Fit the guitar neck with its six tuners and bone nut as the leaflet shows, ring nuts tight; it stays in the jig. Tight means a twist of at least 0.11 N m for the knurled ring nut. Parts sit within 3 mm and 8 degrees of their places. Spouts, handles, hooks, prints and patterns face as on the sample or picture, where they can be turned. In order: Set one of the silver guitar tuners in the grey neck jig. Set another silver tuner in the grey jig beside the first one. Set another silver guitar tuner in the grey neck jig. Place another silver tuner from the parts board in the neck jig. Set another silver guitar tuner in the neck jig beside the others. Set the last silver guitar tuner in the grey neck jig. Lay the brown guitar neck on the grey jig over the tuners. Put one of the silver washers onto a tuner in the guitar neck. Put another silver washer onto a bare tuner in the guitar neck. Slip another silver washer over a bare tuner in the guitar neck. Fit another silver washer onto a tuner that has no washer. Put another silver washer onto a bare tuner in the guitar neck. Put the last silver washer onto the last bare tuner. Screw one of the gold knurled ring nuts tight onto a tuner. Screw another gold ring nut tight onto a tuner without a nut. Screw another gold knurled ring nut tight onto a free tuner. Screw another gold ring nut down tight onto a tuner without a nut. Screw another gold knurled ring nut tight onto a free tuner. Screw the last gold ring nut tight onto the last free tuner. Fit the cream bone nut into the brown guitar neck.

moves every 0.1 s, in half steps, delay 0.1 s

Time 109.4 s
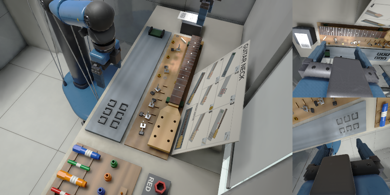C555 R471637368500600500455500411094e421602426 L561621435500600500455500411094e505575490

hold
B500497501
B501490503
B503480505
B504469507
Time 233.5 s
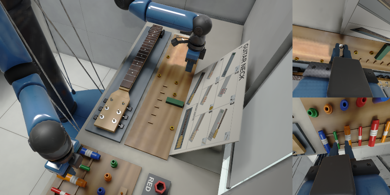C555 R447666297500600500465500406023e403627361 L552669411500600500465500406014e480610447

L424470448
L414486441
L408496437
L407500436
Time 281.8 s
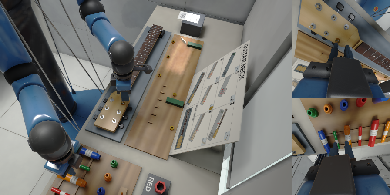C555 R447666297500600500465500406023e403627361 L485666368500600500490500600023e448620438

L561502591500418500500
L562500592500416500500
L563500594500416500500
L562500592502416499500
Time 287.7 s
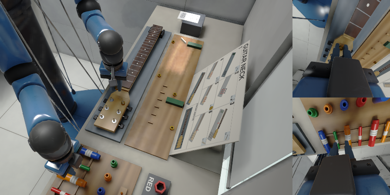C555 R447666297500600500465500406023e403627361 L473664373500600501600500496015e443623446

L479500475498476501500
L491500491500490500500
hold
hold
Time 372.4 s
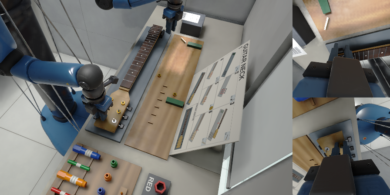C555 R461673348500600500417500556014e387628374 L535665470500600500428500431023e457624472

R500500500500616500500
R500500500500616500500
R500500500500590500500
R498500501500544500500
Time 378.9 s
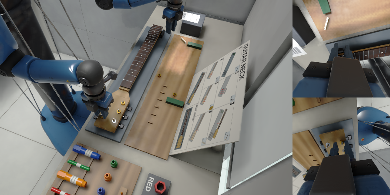C555 R463668348500600500407500536023e389628373 L535665470500600500428500431023e457624472

R590496541500420500500
R599500546500412500500
R602500547502410499500
R605498548502410499500
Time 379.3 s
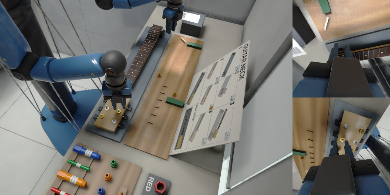C555 R481667357500600500402500482023e405628369 L535665470500600500428500431023e457624472

R605498548500408500500
R602498547500410500500
R602498547502410499500
R604498546502408499500
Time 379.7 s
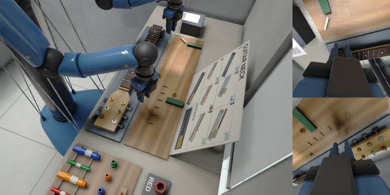C555 R504666367499600500436499423023e426623370 L535665470500600500428500431023e457624472

R601500545501410497500
R597500545501414497500
R588504540499422498500
R561520526499446498500
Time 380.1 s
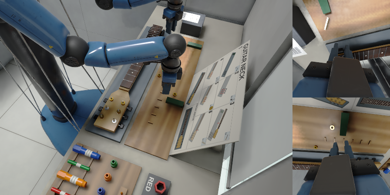C555 R527667377499600500500500400023e447612373 L535665470500600500428500431023e457624472

R534538515502470499500
R513542505502486499500
R504534498
R498520496
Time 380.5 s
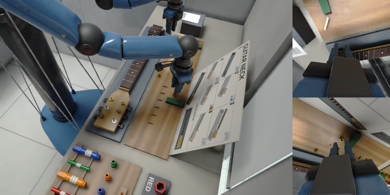C555 R536673382499600500529500404023e458603376 L535665470500600500428500431023e457624472

hold
hold
R500500500
hold
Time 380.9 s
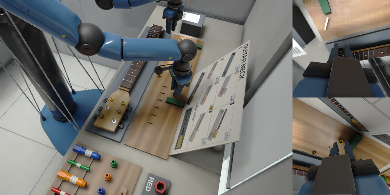C555 R536676381500600500529500404023e458603375 L535665470500600500428500431023e457624472

hold
hold
R500514500
R500526500
R498528501
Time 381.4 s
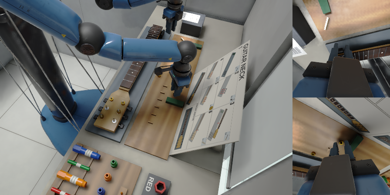C555 R536678381499600500528500404023e458603375 L535665470500600500428500431023e457624472

R500522500
hold
R500502500
hold
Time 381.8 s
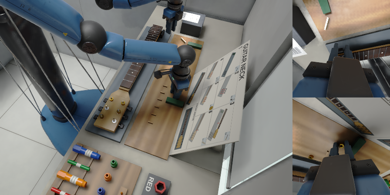C555 R536682381500600500528500404023e460601376 L535665470500600500428500431023e457624472

hold
R500498500500500500477
hold
hold
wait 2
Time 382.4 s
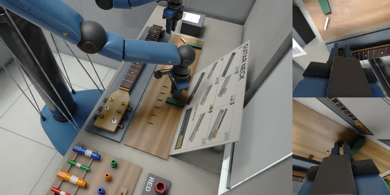C555 R536682382500600500528500404015e460601376 L535665470500600500428500431023e457624472

hold
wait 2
R500482500
R498462501
R494442496500496500500
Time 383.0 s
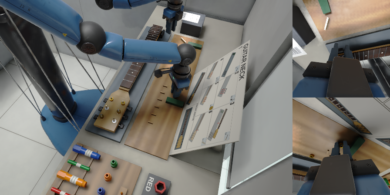C555 R536679382500600500528500404015e459602376 L535665470500600500428500431023e457624472

R485430492500486500500
R460438477498460501500
R435456460498434501500
R416476449500416500500
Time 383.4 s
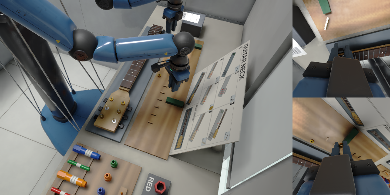C555 R530666378500600500549500413015e452608374 L535665470500600500428500431023e457624472

R407490445501406502500
R405498445499402503500
R407502445498402501500
R406502443498402501500
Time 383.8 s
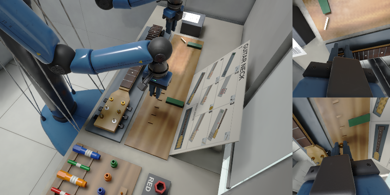C555 R510663366501600500594499465015e434619370 L535665470500600500428500431023e457624472

R407502445498404501500
R407502445499404503500
R407502445499404503500
R410500445500406500500
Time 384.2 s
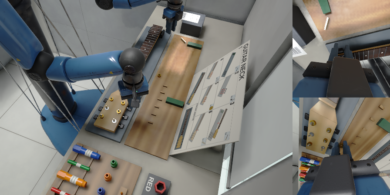C555 R490663354500600500593500538015e416626367 L535665470500600500428500431023e457624472

R417500451500414500500
R439500465498436501500
R463502478498460501500
R484502490498480501500
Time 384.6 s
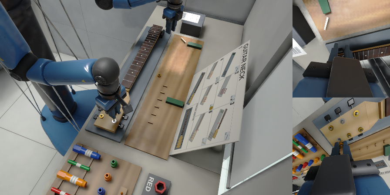C555 R474663344501600500558500581015e402628369 L535665470500600500428500431023e457624472

R496500497
hold
hold
hold
hold
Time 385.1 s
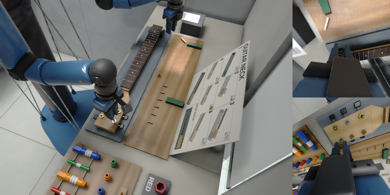C555 R473664344500600499554500584015e400628369 L535665470500600500428500431023e457624472

hold
R502506499
R505514496
R503518496
R502520499
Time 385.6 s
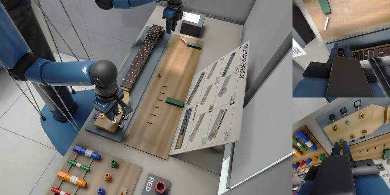C555 R473665343500600500554500584015e401628369 L535665470500600500428500431023e457624472

R500520500
R500518500
R500516500
R500514500
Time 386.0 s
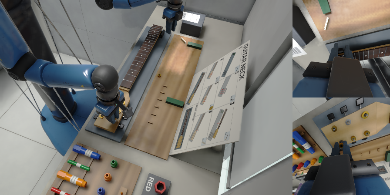C555 R474670343500600500554500584015e400628369 L535665470500600500428500431023e457624472

R500512500
R500510500
hold
hold
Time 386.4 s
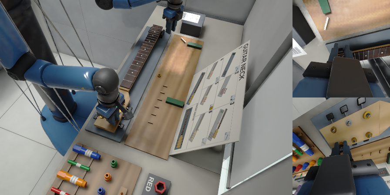C555 R474672343500600500554500584015e399628369 L535665470500600500428500431023e457624472

R500502500502550499500
R500502500502600499500
R500502500500616500500
R500502500500618500500
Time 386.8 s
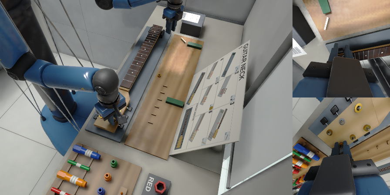C555 R474672343501600500581500559015e399628369 L535665470500600500428500431023e457624472

R500502500500618500500
R500502500502618499500
R500502500502618499500
R500502500500618500500
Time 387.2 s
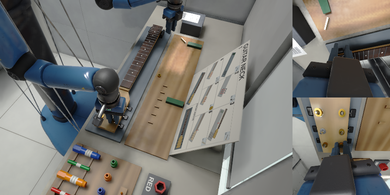C555 R474672343500600500597500474015e399628369 L535665470500600500428500431023e457624472

R500502500500618500500
R500502500500618500500
R500502500500620500500
R500502500500620500500
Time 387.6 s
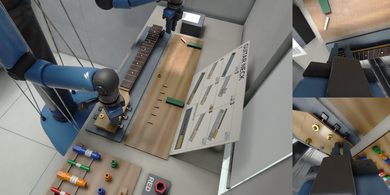C555 R474672343500600500530500405015e400628369 L535665470500600500428500431023e457624472

R500502500500618500500
R500502500500618500500
R500502500499618498500
R500502500499618498500
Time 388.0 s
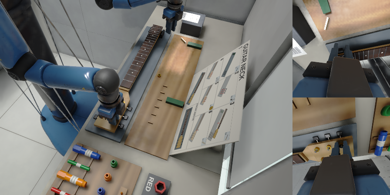C555 R474672343500600500454500411015e400628369 L535665470500600500428500431023e457624472

R500502500500618500500
R500502500502618499500
R500502500502618499500
R500502500500620500500
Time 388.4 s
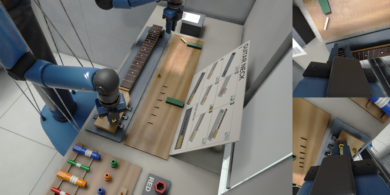C555 R474672343500600500402500481015e400628369 L535665470500600500428500431023e457624472

R500502500500618500500
R500502500500618500500
R500502500500618500500
R500502500500618500500
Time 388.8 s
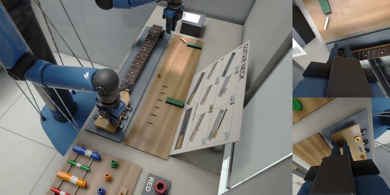C555 R474673343500600500424500565015e400628369 L535665470500600500428500431023e457624472

R500502500500620500500
R500502500500610500500
R500502500500568500500
R500502500500524500500
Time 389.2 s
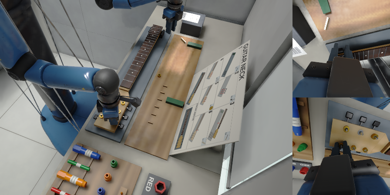C555 R474673343500600500501500600015e400628369 L535665470500600500428500431023e457624472

hold
hold
R500502500500500500510
R500502500500500500505
hold
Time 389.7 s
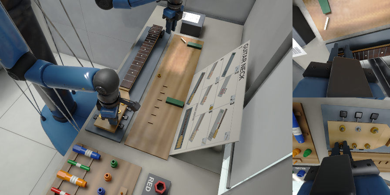C555 R474673343500600500511500599015e400628369 L535665470500600500428500431023e457624472

hold
R500498500500474500500
R500496500500426500500
R500496500500394500500
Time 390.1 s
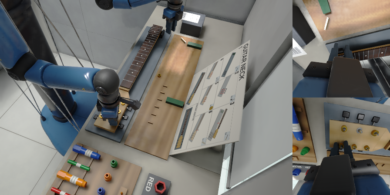C555 R474673343500600500495500600020e400628369 L535665470500600500428500431023e457624472

R500498500500386500500
R500500500500384500500
R500500500500384500500
R498500501500382500500
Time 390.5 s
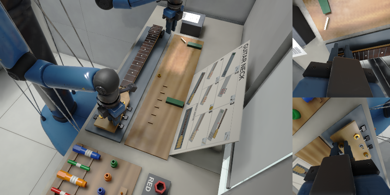C555 R474673343500600500420500560020e400628369 L535665470500600500428500431023e457624472

R498500501500382500500
R500500500500382500500
R500500500500384500500
R500500500500384500500
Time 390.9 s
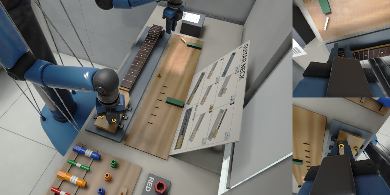C555 R474673343500600500403500474020e399628369 L535665470500600500428500431023e457624472

R500500500500384500500
R500498500500382500500
R500498500498382501500
R500500500498384501500
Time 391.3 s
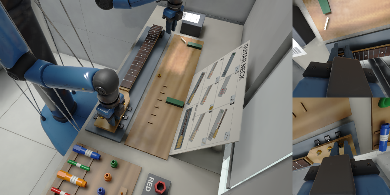C555 R474672343500600500459500409020e399628369 L535665470500600500428500431023e457624472

R500500500500384500500
R499500498500382500500
R500500500500382500500
R500500500500384500500
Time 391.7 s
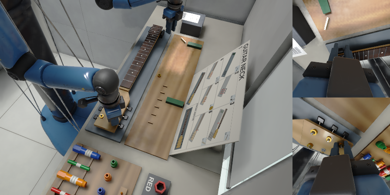C555 R474673343500600500546500411020e399628369 L535665470500600500428500431023e457624472

R500498500498384501500
R500498500498382501500
R500500500500382500500
R500500500500384500500
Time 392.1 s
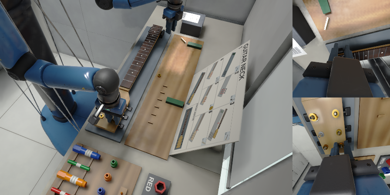C555 R474672343500600500598500481020e400628369 L535665470500600500428500431023e457624472

R498500501500384500500
R498500501500382500500
R500500500500384500500
R500500500500410500500
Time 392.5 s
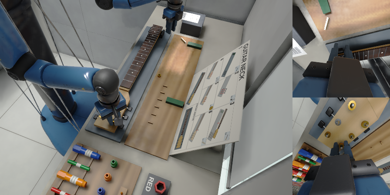C555 R474673343500600500576500565020e399628369 L535665470500600500428500431023e457624472

R500500500500456500500
hold
hold
R500498500500502500480
hold
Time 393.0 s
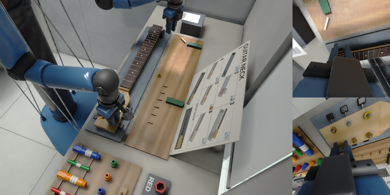C555 R474673343500600500554500584020e399628369 L535665470500600500428500431023e457624472

hold
hold
hold
hold
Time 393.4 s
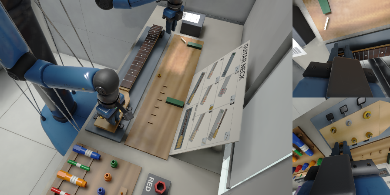C555 R474673343500600500554500584014e400628369 L535665470500600500428500431023e457624472

R500500500500508500500
R500500500500550500500
R500502500500594500500
R500502500500612500500
